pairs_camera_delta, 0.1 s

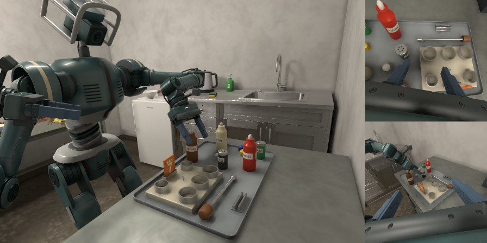R -255 -23 500, 89 13 43, 41 16 -90, 110. L 50 55 730, 45 87 -20, -74 23 -64, 69. Base. Camera 390, -6 -96 -27

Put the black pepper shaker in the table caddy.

R: position x=+0 y=+0 z=+0 | L: position x=+50 y=-2 z=+19 rotation rx=+1.3 ry=+5.5 rz=+2.3 | base forward=+0 left=+0 turn_left=+0.0
